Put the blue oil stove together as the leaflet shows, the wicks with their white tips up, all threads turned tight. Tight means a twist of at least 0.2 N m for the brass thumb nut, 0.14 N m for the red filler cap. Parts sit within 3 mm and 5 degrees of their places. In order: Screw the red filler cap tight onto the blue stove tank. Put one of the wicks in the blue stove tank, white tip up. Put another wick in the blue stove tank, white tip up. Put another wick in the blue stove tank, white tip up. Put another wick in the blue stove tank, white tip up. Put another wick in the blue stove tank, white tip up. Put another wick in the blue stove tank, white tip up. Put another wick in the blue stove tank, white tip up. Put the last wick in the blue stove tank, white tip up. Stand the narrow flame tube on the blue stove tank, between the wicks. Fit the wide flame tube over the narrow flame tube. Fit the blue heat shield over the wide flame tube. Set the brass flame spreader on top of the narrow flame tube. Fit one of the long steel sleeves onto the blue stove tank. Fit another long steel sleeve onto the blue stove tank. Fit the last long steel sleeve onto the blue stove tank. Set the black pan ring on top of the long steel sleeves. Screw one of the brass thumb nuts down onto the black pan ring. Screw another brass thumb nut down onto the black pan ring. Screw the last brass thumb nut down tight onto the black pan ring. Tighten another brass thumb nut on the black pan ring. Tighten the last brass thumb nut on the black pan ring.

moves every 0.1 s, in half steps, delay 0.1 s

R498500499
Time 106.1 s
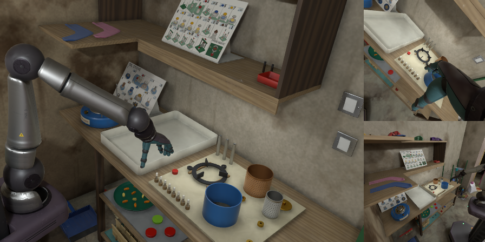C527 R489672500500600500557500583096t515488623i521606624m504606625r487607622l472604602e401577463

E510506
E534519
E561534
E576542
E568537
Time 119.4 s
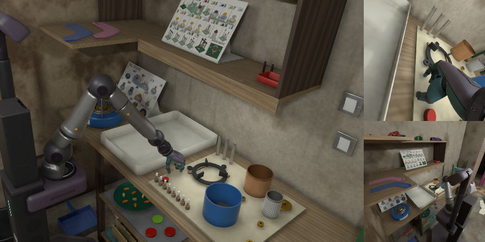C527 R514743581500600500596500529029t515516625i515577625m506543575r490540566l478539560e431627552

R480430471
R468428449
R456430433
R453444427
R455462434500502500500
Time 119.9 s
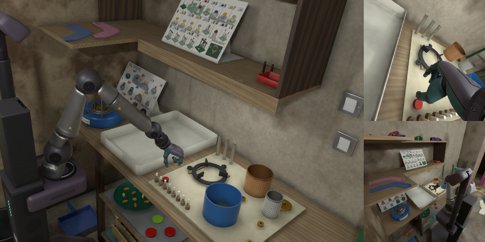C527 R509729574500600500596500529029t515516625i515577625m506543575r490540566l478539560e419620544

R465488452
R477506468
R491512483
R495508493
hold
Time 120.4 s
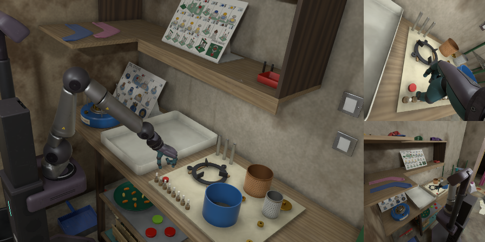C527 R503726564500600500596500529029t515516625i515577625m506543575r490540566l478539560e411617538

hold
hold
R499520499
R500542500
R499562499
R501564499
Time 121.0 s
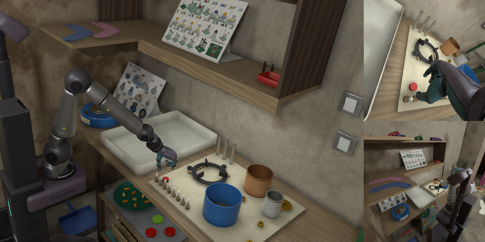C527 R502729564500600500596500528029t515516625i515577625m506543575r490540566l478539560e414618538

R500558497
R499546499
R499538499
R497532500
R497522500
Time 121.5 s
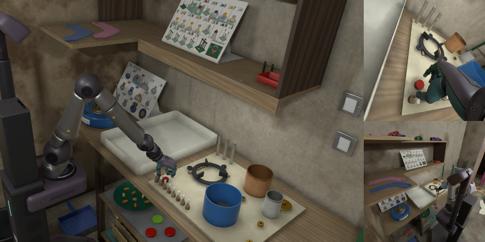C527 R503741563500600500596500528028t515517625i515577625m506543575r490540566l478539560e423622537

R496512499
Rt500495500
hold
Rt501493500
hold
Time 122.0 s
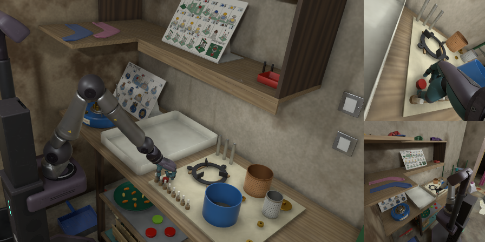C527 R503744563500600500596500528025t515520624i515577625m506543575r490540566l478539560e425623537

Rt501503500i500495500
Rt500503500
Rt500503500i500495500
Rt500503500i500496500
Ri500496500
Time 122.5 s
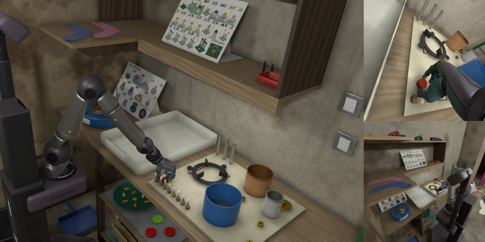C527 R503744563500600500596500529019t515524624i515572625m506543575r490540566l478539560e425623537

Rt500503500i500496500
Rt500503500i500496500
Rt500503500i500496500
Rt500501500i500498500
Rt501506498i501493498m500500498r500500498l501500498
